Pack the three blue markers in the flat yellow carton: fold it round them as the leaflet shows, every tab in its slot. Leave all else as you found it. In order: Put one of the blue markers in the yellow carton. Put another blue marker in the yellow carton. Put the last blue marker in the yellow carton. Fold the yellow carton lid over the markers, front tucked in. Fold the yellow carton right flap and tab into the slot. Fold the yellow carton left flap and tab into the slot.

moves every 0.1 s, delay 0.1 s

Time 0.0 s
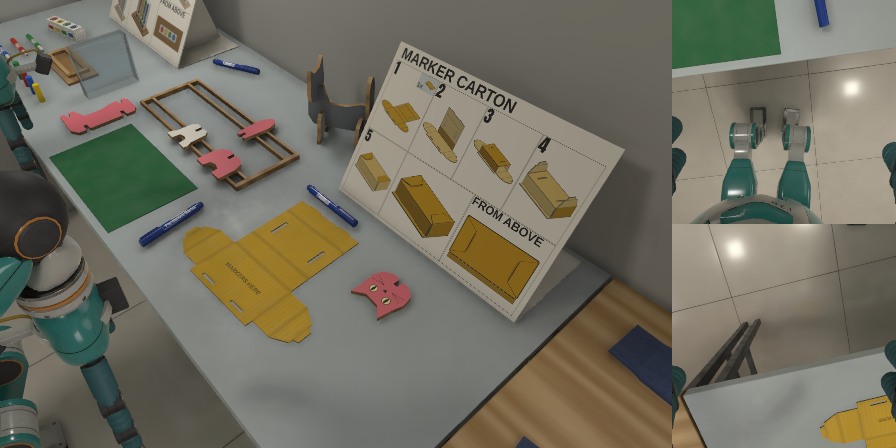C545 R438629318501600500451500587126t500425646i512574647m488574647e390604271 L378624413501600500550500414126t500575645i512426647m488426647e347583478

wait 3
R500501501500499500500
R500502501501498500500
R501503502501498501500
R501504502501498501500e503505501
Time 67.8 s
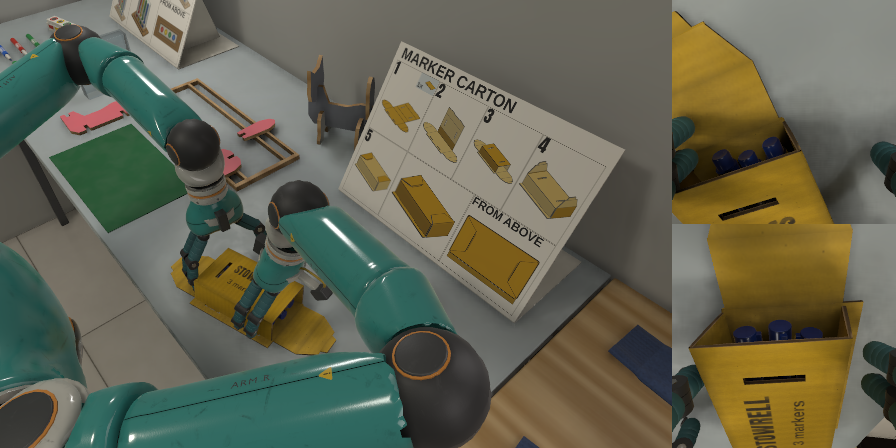C545 R470671377475596516447500415104t500439646i512559647m488560646e514600300 L450674398509599492584497554116t500567645i512434647m488434647e390608453

Ri500488500m500487500
Ri500495500m500494500
Rt500493499i500495500m500496500
R500500500t500506500i500491500m500491500 Li500502500
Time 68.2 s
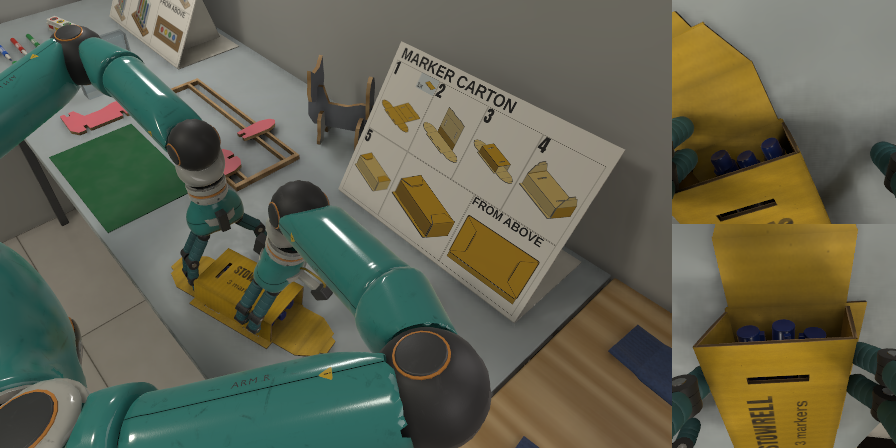C545 R470671377475596516447500416084t500448646i512550647m488549646e514600300 L450674398509599492584497555116t500567645i512433647m488434647e390608453

Rt500521499i500481499m500481499
Rt500534497i500474497m500474497
Rt500529498i500477498m500478498 L499508500i500502501
Rt500529497i500474497m500475497 L498504501i500503502
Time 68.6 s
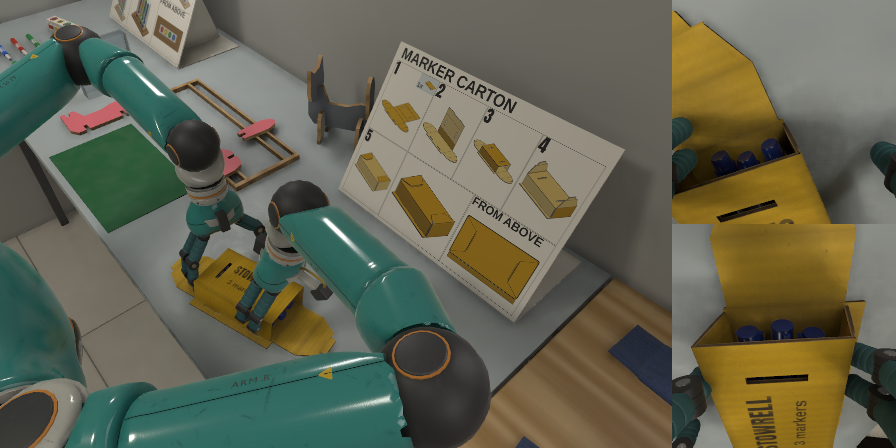C545 R470671377475596516447500415081t500449646i512547647m488545646e514600300 L450675398509599492584497555116t500567645i512433645m488434647e390608453

Rt500525498i500477498m500477498 L497500502
Rt500522498i500480498m500480498 L493496504i500502502
Rt500519499i500482499m500482499 L490490507
Rt500516500i500484499m500484499 L491481507i500499500m500499499
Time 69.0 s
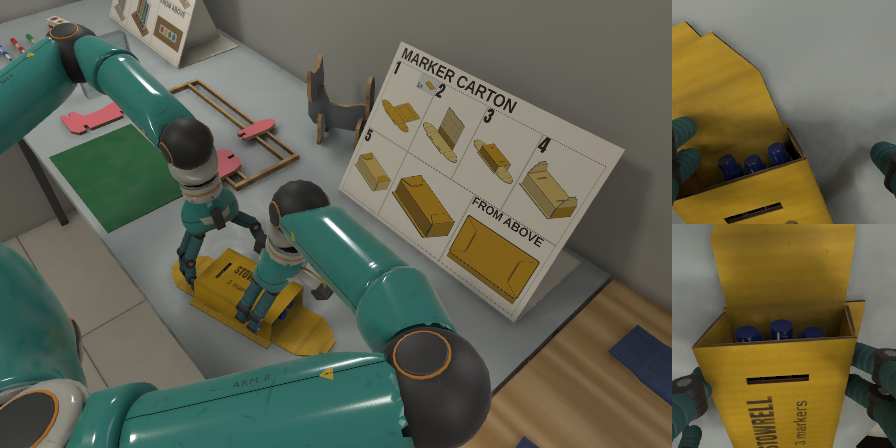C545 R470671377475596516447500415081t500449645i512547647m488546646e514600300 L448673399511599493583495555114t500567645i512435647m488436647e388608454

Rt500515500i500485499m500485499 L493474505m500498499
R500501502500502500500t500514500 L496474503m500497499
R498501504500504500500t500513500m500486499 L499478502500499500500i500499499
R496500507500506500500i500486499 L504488500500496500500e501491498
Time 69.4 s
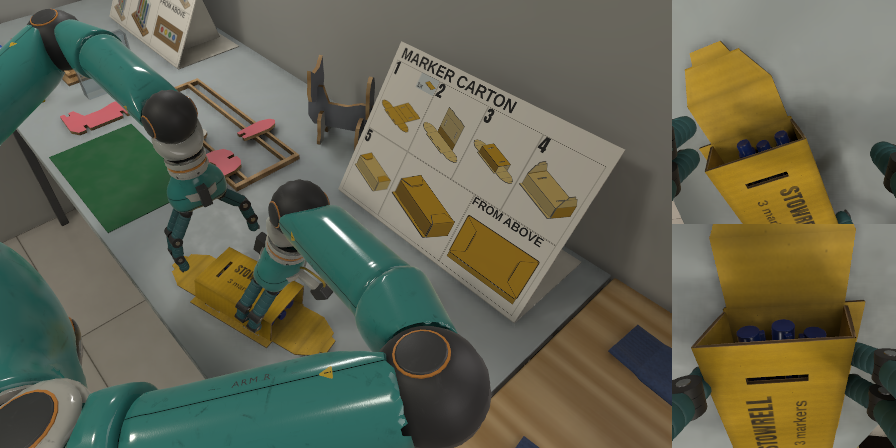C545 R470671377475596516445500417081t500448645i512547647m488546646e514600300 L446663401512599494583493556115t500567645i512435647m488435647e383603455

R495500510500509499500 L508497499500494500500e507495496
R494500512500511499500t500513500m500487499e497494511 L511501498500493500500e511498496
R493500512500511500500i500487499 L512501498500492500500
R493501511501510500500t500512500 L511503498500493500500
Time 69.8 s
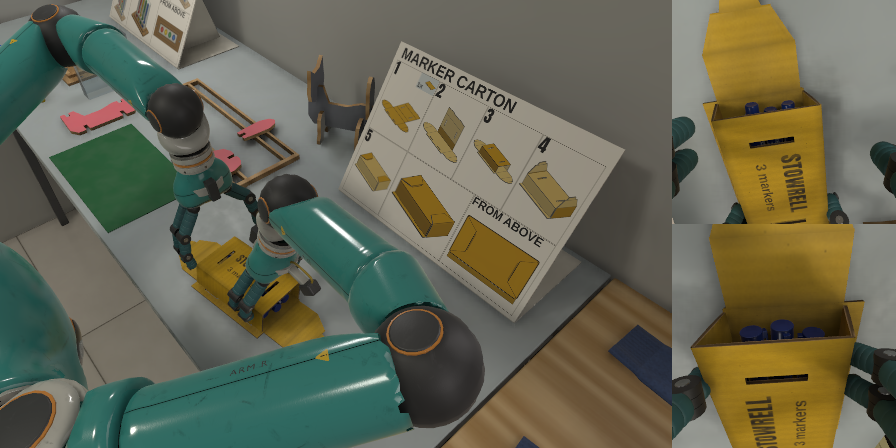C545 R468670382478596519434500425082t500448645i512547647m488545646e513598304 L449661401513599495577493563115t500567645i512434646m488434646e385600454

R495501508500508500500m500488499 L508506499500495500500
R497500504500504500500i500488500 L504505499500497500500
Rm500489500
Rt500512501i500489500
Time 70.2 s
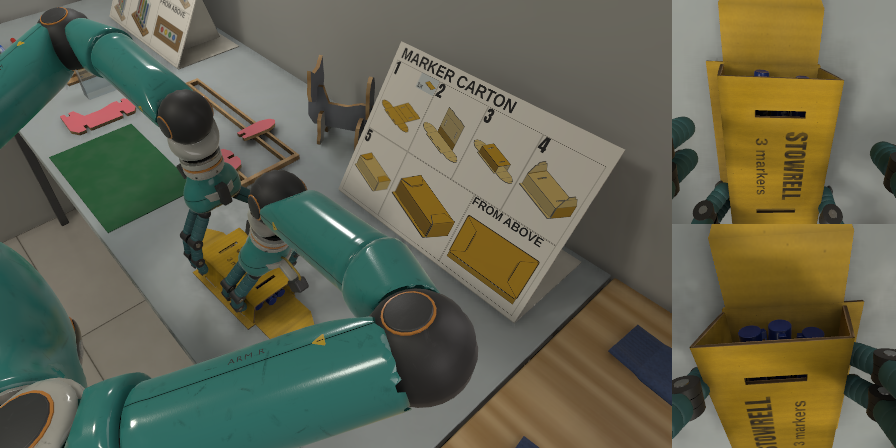C545 R466671385480596521427500431082t500447645i512546647m488545646e512598308 L452663400513599496573494568116t500567645i512434646m488434646e389601452

hold
Rt500515500i500486499m500487499 L501501500
Rt500524499i500480498m500481498 L504507497
Rt500529497i500476497m500477497 L507513494
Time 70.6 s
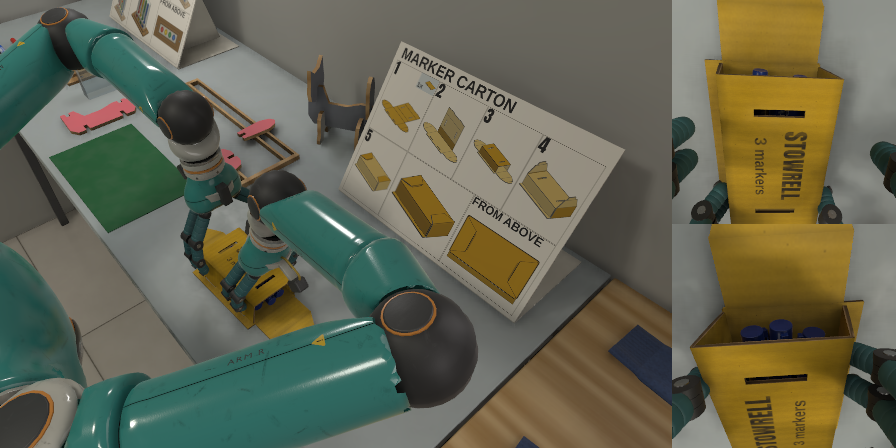C545 R466671385480596521427500431082t500447645i512546647m488545647e512598308 L453663400513599496573493568116t500567645i512434646m488434646e389601452

Rt500529497i500475497m500476497 L509518492
Ri500476497 L509522493501500499500
Rt500527498 L505520496
L502516499
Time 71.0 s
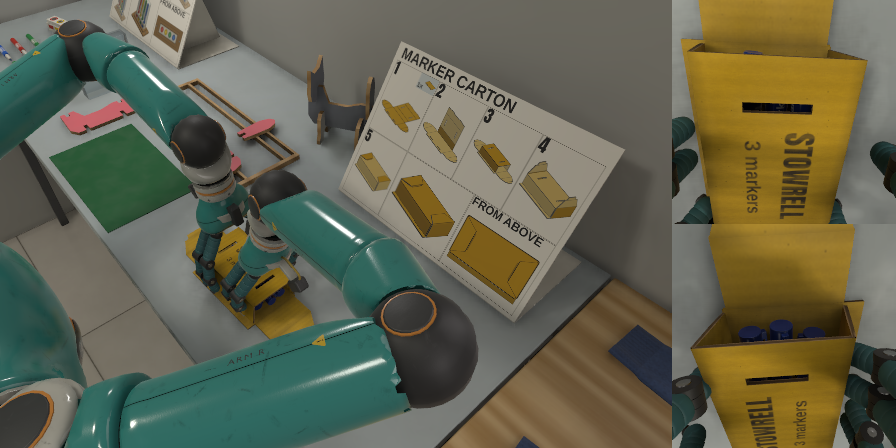C545 R466671385480596521427500431080t500449645i512546647m488545646e512598308 L456671397513599496573493568116t500567645i512434646m488434646e394605451

Rt500526498i500477497m500477497 L501512501
L501510501
R500500501499501501500t500525498m500478497 L500508500500500500500i500501501
R501499501498501502500
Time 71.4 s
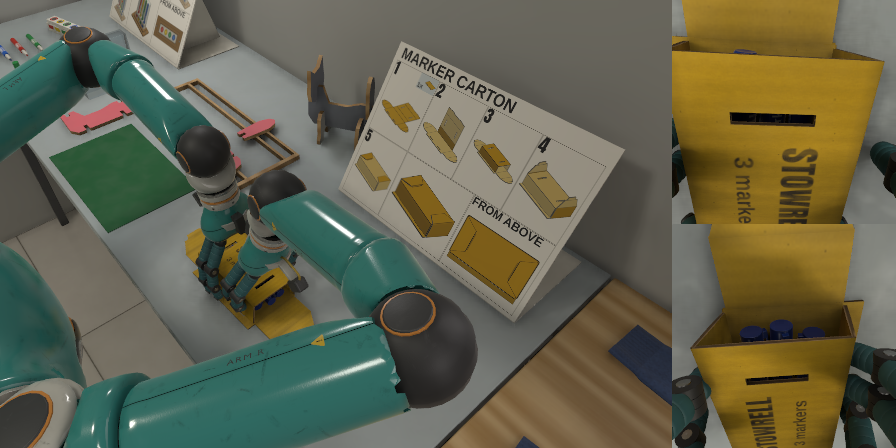C545 R466670385480596521427500431080t500449645i512546647m488545646e512598308 L457675397513599496573494568117t500567645i512432645m488434646e395608450

R501498501498500502500t500524499i500478498 Li500502502
R500497501497500503500 Li500503502
R500497501497500504500
R500498500497500503500i500484498
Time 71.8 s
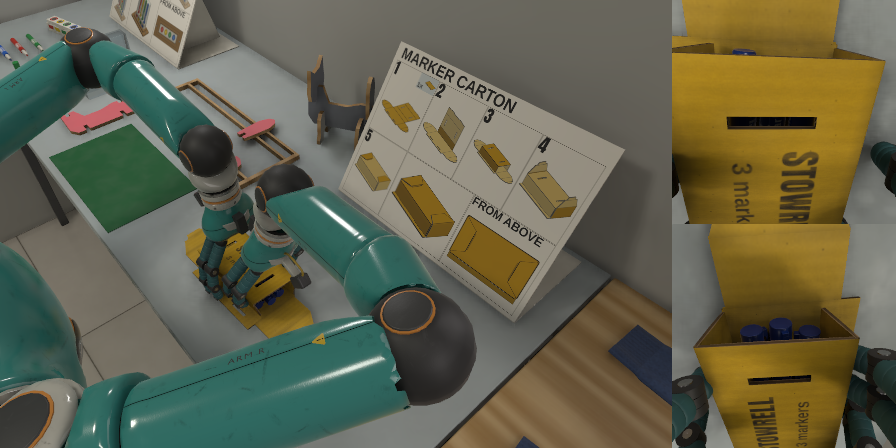C545 R466670385476595517427494432074t500450645i512539646m488543646e512598309 L457675397512599495573495568117t500567645i512432646m488434646e395608450

R500499500498500502500t500518498i500492499m500485498 Li500505502
R499500500t500513499i500499501m500493500 Li500506503
Rt500510499i500502501m500496500 Li500507503m500501501
Rt500507500i500502501m500497501 Li500508503
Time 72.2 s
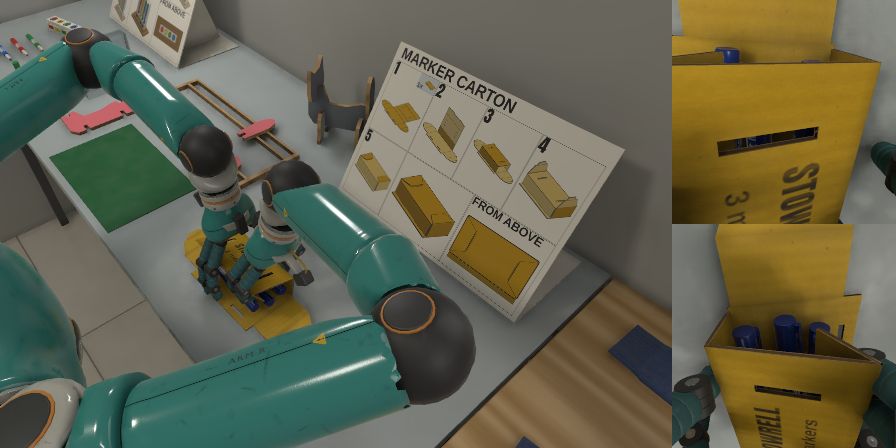C545 R466669385474595516427491432062t500454646i512533646m488534645e512599309 L457675397512599495573495568118t500567645i512430645m488433646e395608450

Rt500505499i500502500m500498500 Li500508503
Rt500504500m500498500 L500506501i500509503
Rt500503500i500502500m500498500 Lm500501500
Ri500501500m500499500 Li500510503
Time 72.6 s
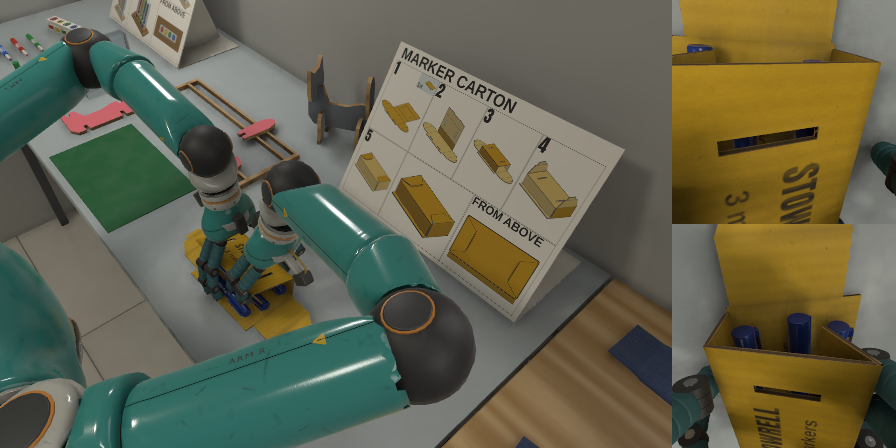C545 R466669385473595515427491432066t500453645i512535646m488537646e512599309 L457675397512599494573495568118t500567645i512431646m488434647e395608450

Rt500503500
Li500511504
Rt500503500 Li500511504
Li500512504
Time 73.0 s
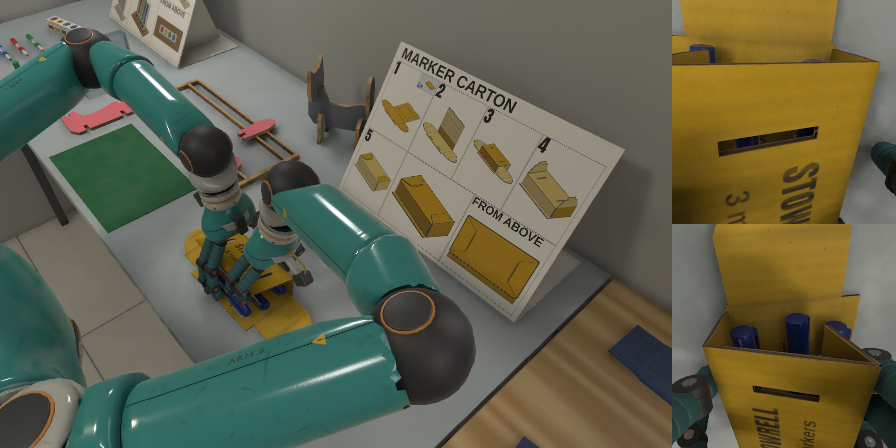C545 R466669385473595515427491432068t500452645i512536646m488538646e512599309 L456675397512599494573495568117t500567645i512431646m488434647e395608450

Rt500503500
Rt500502500m500498500 Li500512503
Rt500501500m500499500 Li500513503
Rt500499500m500501500
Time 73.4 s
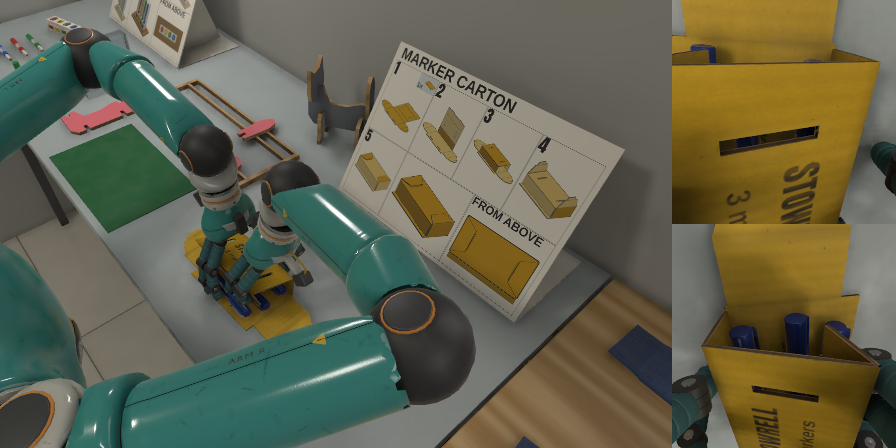C545 R466669385473595515428491432069t500452645i512536646m488538646e512599309 L456675397511599494573495568117t500567645i512432646m488434647e395608450

Rt500499500i500502500m500502500
Rt500497500i500504500m500503500 Li500513504
Rt500497500i500504500m500504500 Li500514504
Rt500490500i500516500m500515500
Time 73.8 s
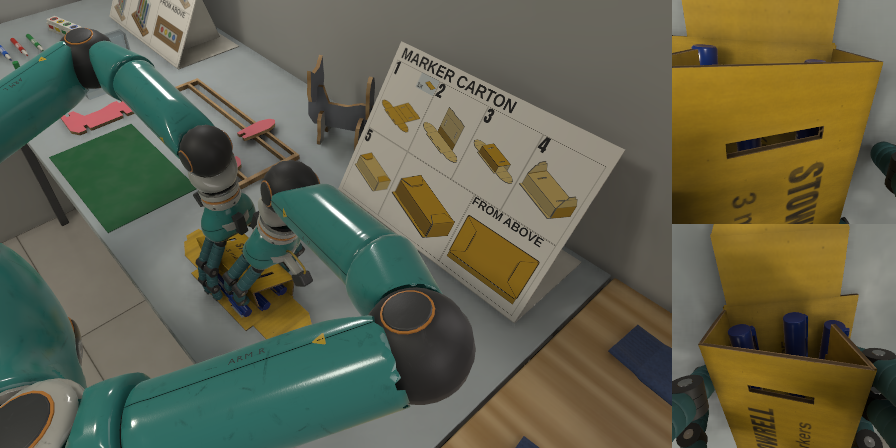C545 R466669385473595515428491432075t500448645i512540646m488541646e512599309 L456675397511599494573495568117t500567645i512432646m488434647e395608450

Rt500481499i500526499m500521500
Rt500475498i500525500m500522500
Rt500486500i500518500m500517500 Li500515504
Rt500495500i500507500
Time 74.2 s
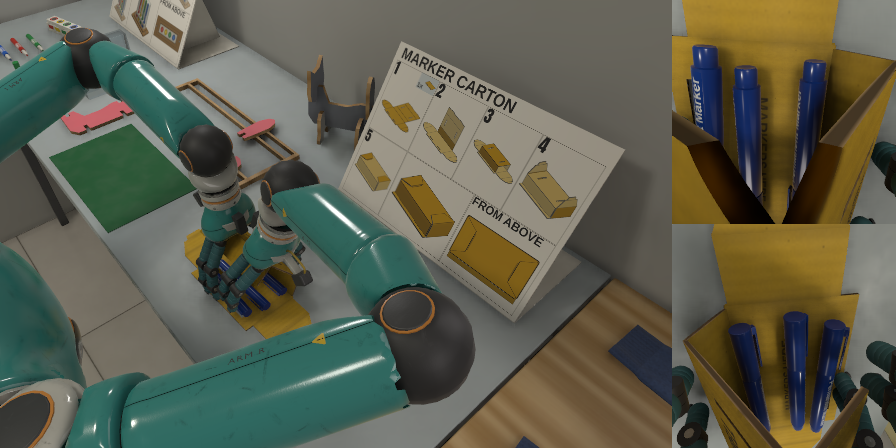C545 R466669385473595515428491432120t500427645i512565647m488562647e512599309 L456675397511599494573496568116t500567645i512432646m488434647e395608450

Rt500504501
Rt500505501 Li500515503
R501495500t500504500 Li500516503
R501487501
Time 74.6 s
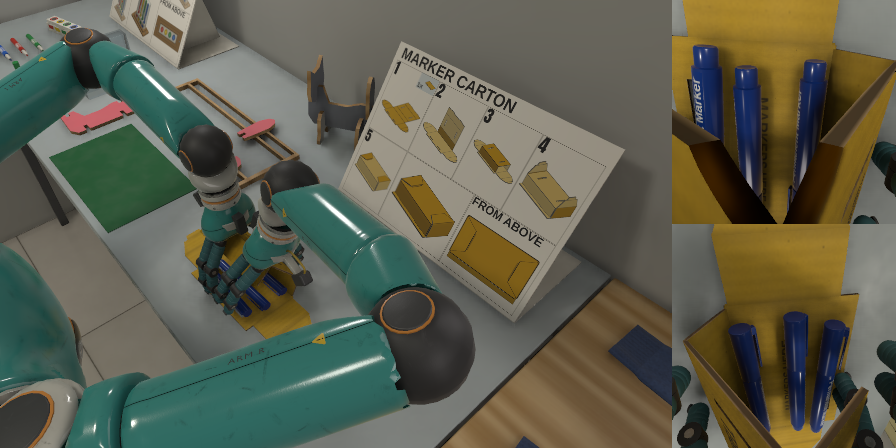C545 R466669385473595515428491432123t500429646i512568647m488569647e512599309 L456675397511599494573496568116t500567645i512433646m488434647e395608450

R503479501
R505473500500500499500 Lm500499500
R507470498500499498500 Li500516504
R509472496499499497500e496484493
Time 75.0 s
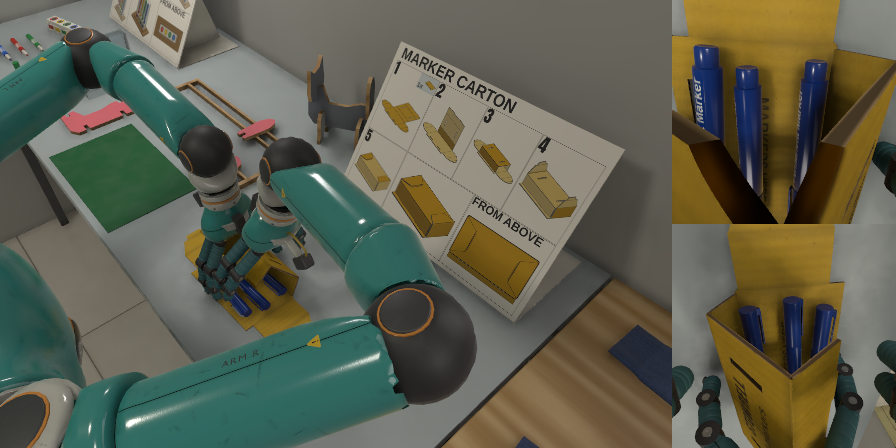C545 R467659385474595516427492432121t500431645i512568647m488569647e511595308 L456675397511599494573496568116t500567645i512433646m488434647e395608450

R508478497
R507484498499499498500
R504492499
R502498500
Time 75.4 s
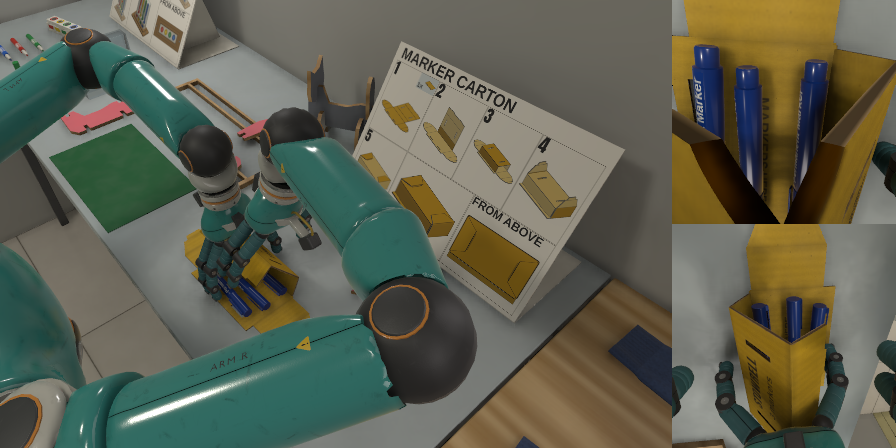C545 R471650383478596514428494431121t500431645i512568647m488569647e510590305 L456675397511599494573496568116t500567645i512433646m488434647e395608450

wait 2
Li500517504
hold
R500499501t500506500i500493500m500494500 L501504502
R500496500t500512500i500488500m500489500 L501498502
R500492500i500488500m500489500 L501494502
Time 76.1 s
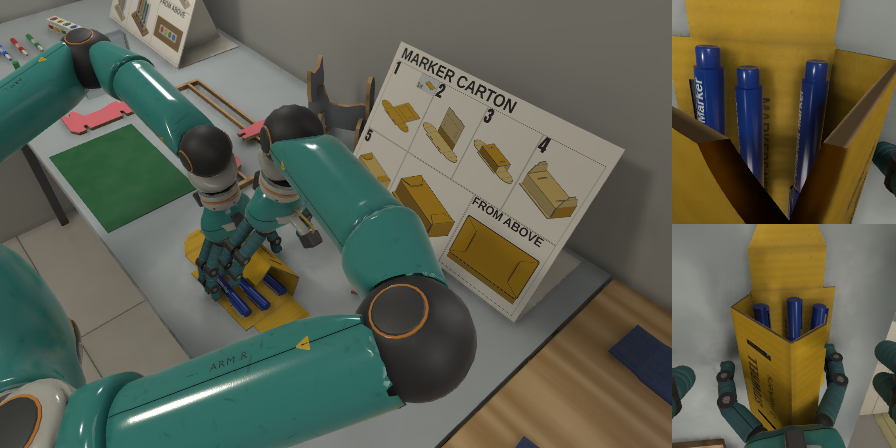C545 R471649383478596514428493431115t500434646i512565647m488566647e510590305 L456675397511599494573496568115t500567645i512436647m488433647e395608450

R501488501t500508500i500489500m500490500 L502495502503500496500i500510502
R502487503499500500500t500505500i500488500m500489500 L503496502504500495500i500503501e498491500
R504489508497500501500t500504500i500488500m500489500 L503496503504499495500i500499500e499491500
R507493514495499502500t500505500i500489500m500489500 L503497504503499496500i500496499
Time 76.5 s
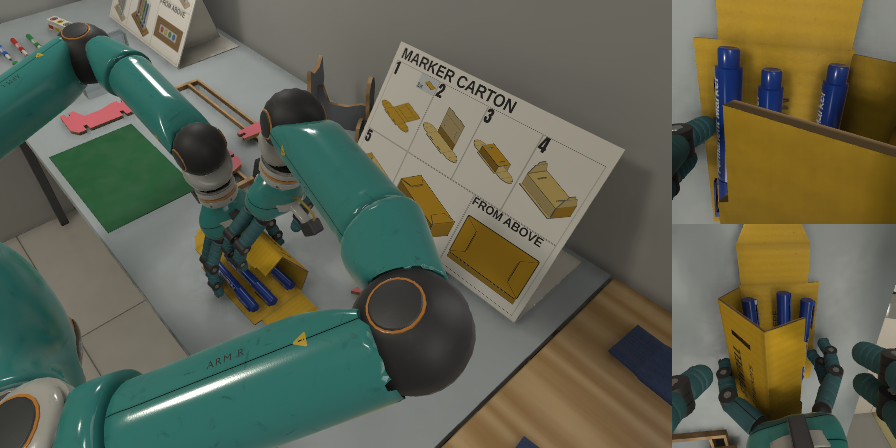C545 R471644384477597513428493431090t500444646i512550647m488552647e509588305 L457672398517599499572489568110t500567645i512447650m488433647e395606450

R509499519493499503500t500507500i500488500m500489500 Li500494499
R509502521492499503500t500508500i500488500m500489500 L501497502501500500500i500493498
R510504520492498502500t500509500i500490500m500489500 L499491500500500501500i500492498
R510504520492498502500t500509500i500495500m500495500 L496485499499501502500i500493498
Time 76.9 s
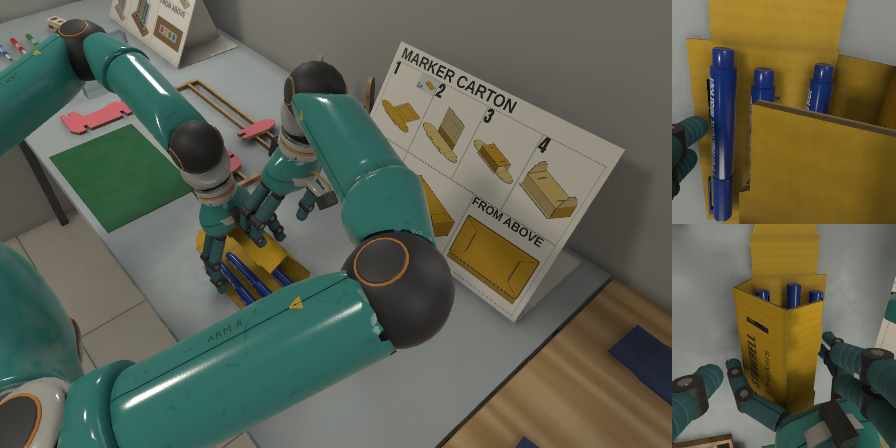C545 R475644392473596502430482431069t500452646i512537647m488540647e507589316 L458671399518598501572486568113t500567645i512440649m488433647e395605450

R510504520492499502500t500509500i500496500m500495500 L492479500498501502500i500495498
R510504520493499502500t500510500i500498500m500496500 L488478505497500502500i500497499
R509504519493499502500t500504499i500494499m500494499 L481485513497500503500
R508504518494499502500t500501500i500499500m500498500 L476493519498501503500
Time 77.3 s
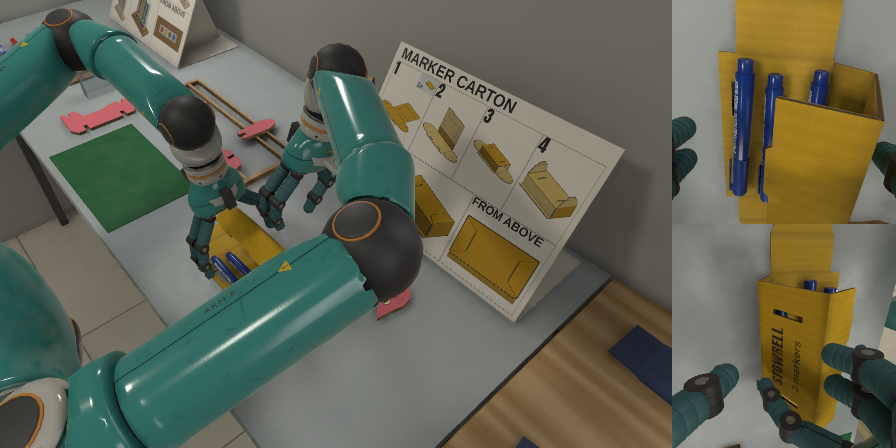C545 R480645400469595490432471433053t500463646i512532647m488534647e503592330 L454662400515599497572491568116t500567645i512435647m488433647e391601451

R507503515495499502500t500503499i500498499m500497499 L475498523498501502500
R505502511496500501500t500514497i500492498m500491498 L476500523498500502500
R504502509497500501500t500501500i500501500m500499500 L477501521498500502500
R503502506498499500500t500500501i500503501m500502501 L479501517498500503500
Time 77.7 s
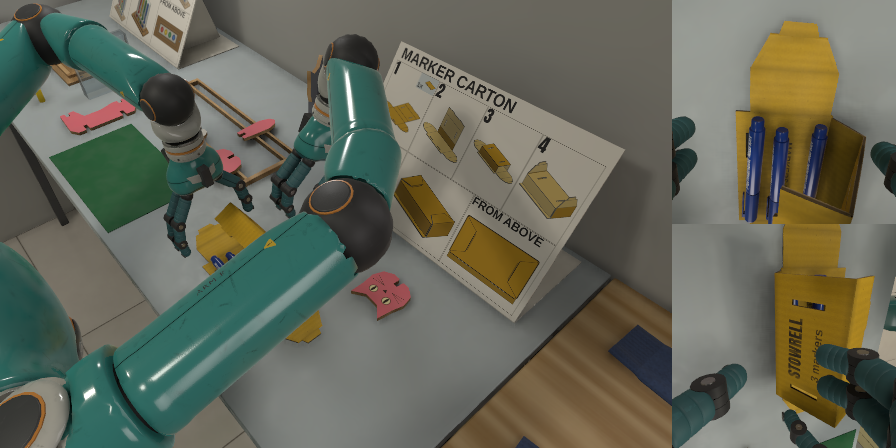C545 R482646406467593483434464435040t500470644i512527645m488528646e498596340 L443661410512599494573495568116t500567645i512434647m488433647e377601457

R502501503499500500500m500505501 L484502510497501504500e483498503
L490502504497501503500
R500500499500500500500 L495501501498500502500
hold
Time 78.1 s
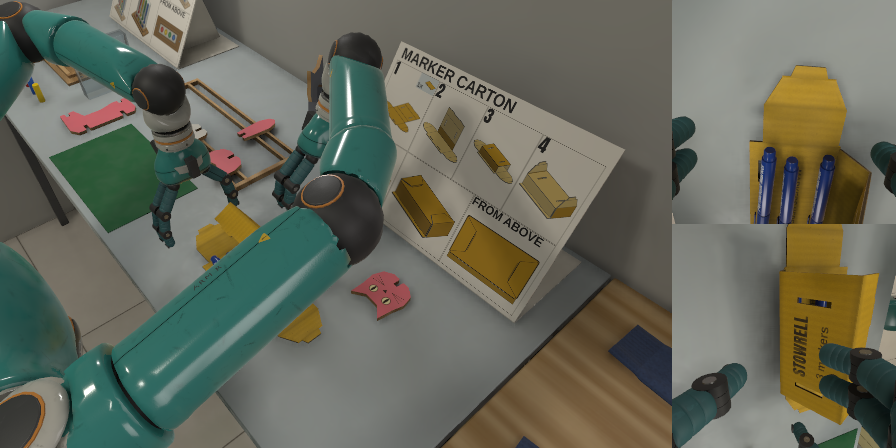C545 R483647407466592481434462435048t500467646i512531647m488531647e496596344 L436662414508599490574501567116t500567645i512434647m488433647e369601458

hold
hold
R499503501 L505504500t500492500i500507500m500506500
R498507502 L509508500501501500500t500487500i500512500m500512500
R498512503 L513513499501502500500i500512500
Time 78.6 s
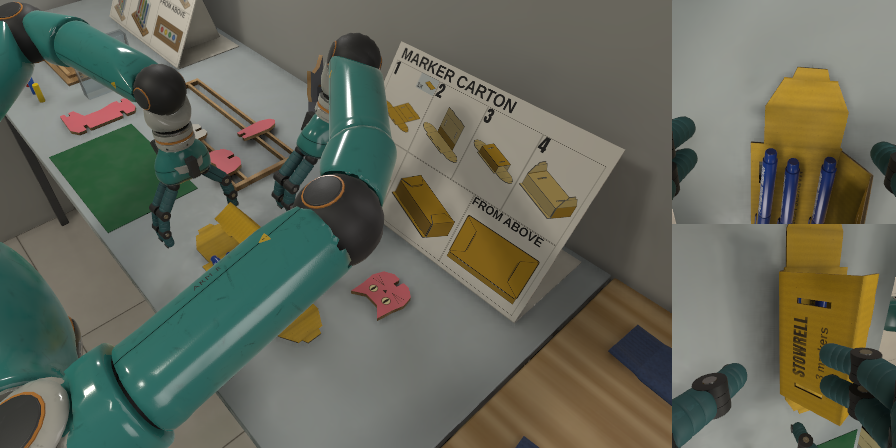C545 R483647407466592481434463435048t500467646i512531647m488532647e496597344 L437663414507599490574502567114t500566645i512435647m488434647e369601458

R497514504500501500500 L515516498500502500500t500492500i500512500m500511500
R496515505 L512517499t500496500i500512500m500511500
R496516505500501500500 L508515499t500496500i500512500m500512500
R496515504 L504512499t500495500i500512500m500512500
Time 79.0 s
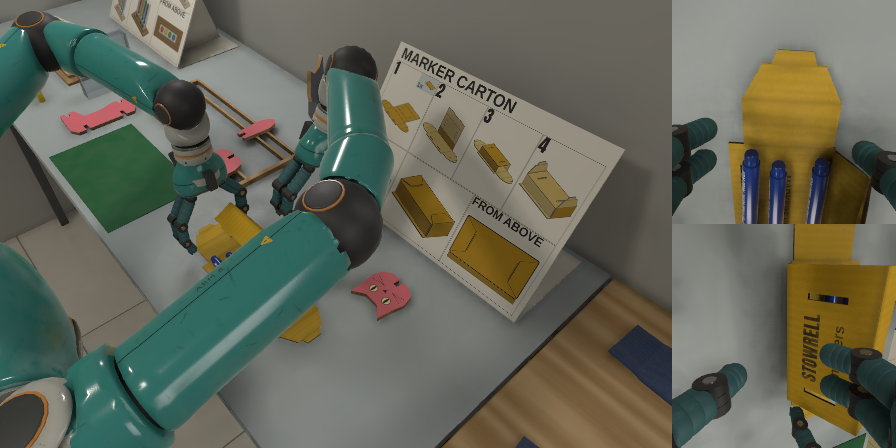C545 R481653409466592481433462435048t500467646i512531647m488532647e495600345 L443669413507599490575502566087t500554645i512450647m488449647e375605458

R497512503500501499500 L501510500t500493500i500512500m500512500
R498510503 L500508500t500491500i500512500m500512500
R498508502 L500508500t500491500i500511500m500512500
R497506499 L500508500t500491500i500505500m500505500
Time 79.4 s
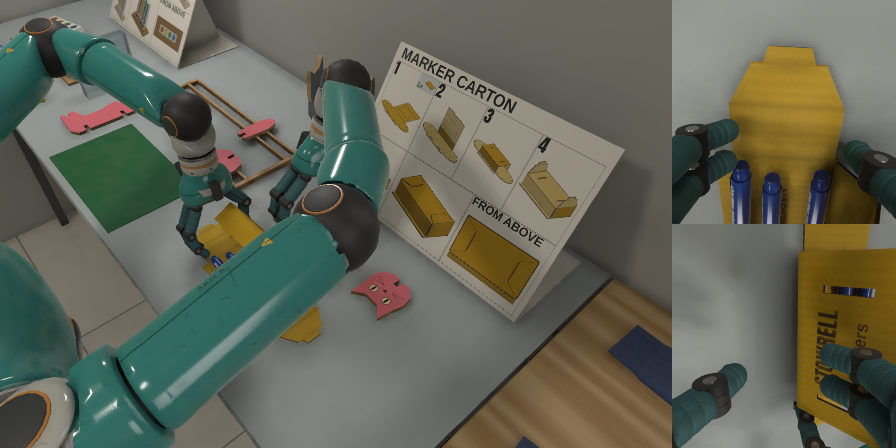C545 R480659410467592481432463436048t500467646i512531647m488532647e495602346 L444674413507599490575501566066t500547645i512464647m488463647e377608458

R495504496 L500508500t500489500i500505500m500505500
R494503495 L500510501t500488500m500504500
R493502494499500501500 L500512501t500497499i500503500m500504499
R492502492498500503500 L500512501t500487497i500512499m500511497
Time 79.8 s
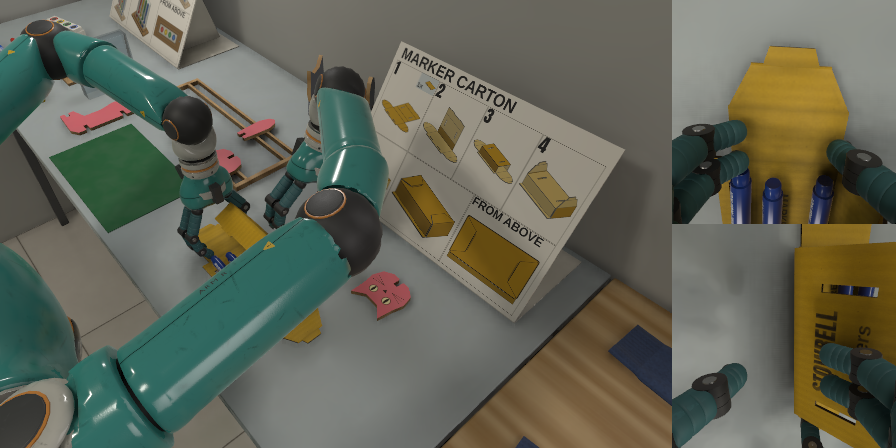C545 R478661409467593482432463436048t500467646i512531647m488532647e496603345 L444675413506599490575502566051t500537646i512468645m488470647e377608458

R491503492496500505500 Lt500476493i500522496m500519494
R490504491494499506500e500504502 Lt500468490i500527495m500523493
R488505491493499508500e498505505 Lm500516495
R488506490492499509500e499511504 Lt500478492i500516497m500506498
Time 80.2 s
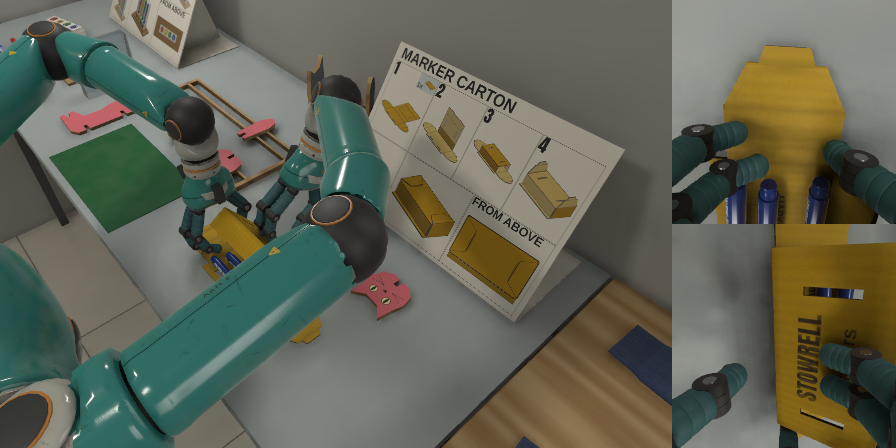C545 R474662405461589476435455438048t500467646i512531647m488532647e497604344 L444676413506599490575502566030t500529644i512476643m488487642e377609458

R489507489493499508500e500511504 L497507499500501500500t500495498i500500502m500496502
R490508489495499506500e503510498 Lt500506502i500491505m500490504
R491507489e506505493 Lt500512504i500486507m500486505
R492506490502501497500e509496488 Lt500515505i500484507m500486505
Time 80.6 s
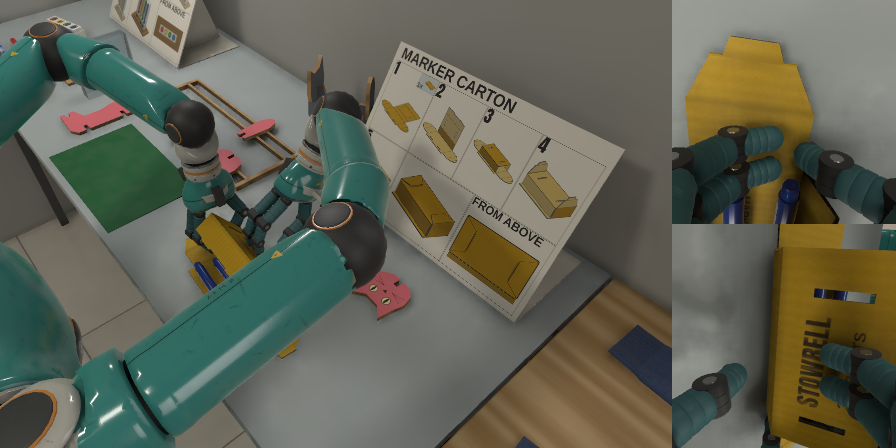C545 R468664400452581468442443442048t500467646i512531647m488531646e497608345 L444677413507599490576501565007t500515640i512491639m488491641e377609458

R492502492507501492500 Lt500505503i500486507
R493501493508501491500 Lt500508504i500482507m500485504
R495502495506501493500 Lt500507503i500480507m500484504
Lt500509503i500477507m500483504
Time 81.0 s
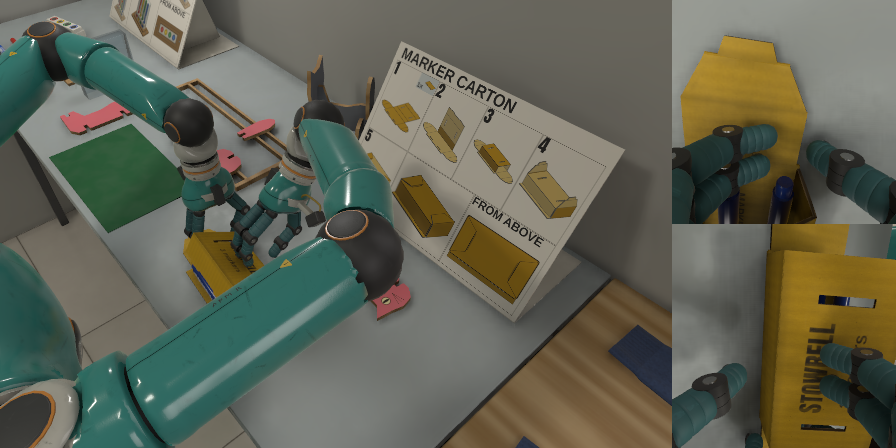C545 R465666396459587474437452439048t500467646i512532647m488531646e501604339 L444676413507599491576501565021t500523643i512487641m488483644e377609458

Lt500509503i500475507m500485504
R500501500500500500500 Li500473506m500486503
Lt500506502i500472506m500487503
Lt500504501i500472506m500488502
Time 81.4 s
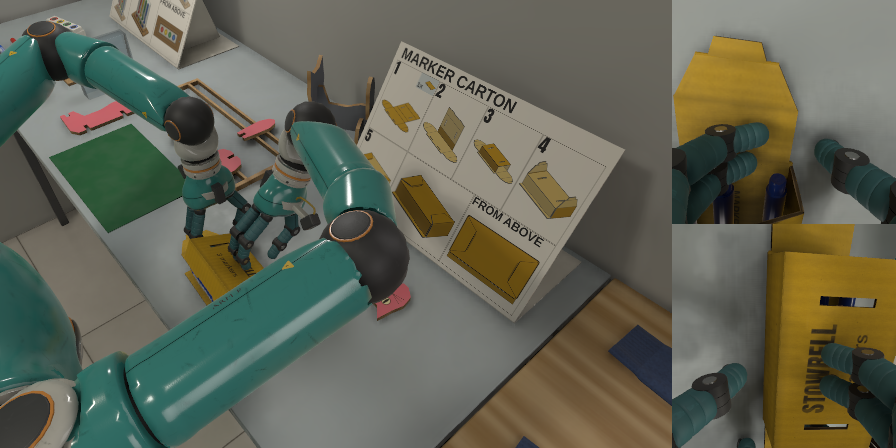C545 R464666396461589476435456438048t500467646i512532647m488531646e502603337 L445675414507599491576501565035t500530646i512481643m488474646e377609458

Lt500503500i500473505
Li500472505
R498500499498501502500i500499499 Lt500500499i500471505m500494501
R495500497497502504500 Lt500497499i500470505m500495501
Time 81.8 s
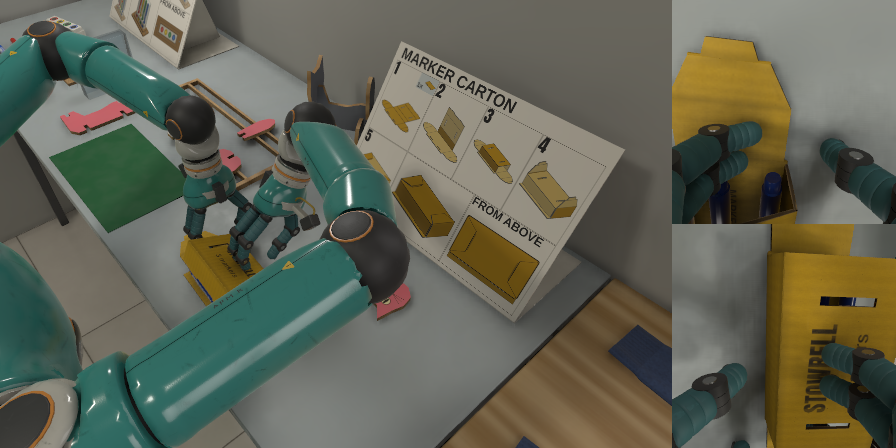C545 R464666396461589476435456438048t500467646i512533647m488531646e502603337 L445675414507599490576501565043t500533647i512478644m488468647e377609458

R493500495496503506500i500499500 Lt500496499i500468505m500497501
R493499493495503507500 Li500467505m500498501
R492499493495503505500i500501501 Li500467504m500499500
R491500493497503503500 Li500467504m500501500
